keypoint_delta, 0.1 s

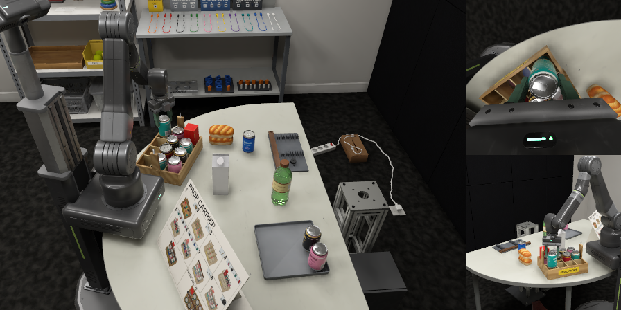R -300 1037 1438, 0 100 -1, 73 1 68, 57. Base. Camera 1184, 1 65 76, 100 -2 0

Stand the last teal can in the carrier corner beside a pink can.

R500521499507501508493501494 B500500500
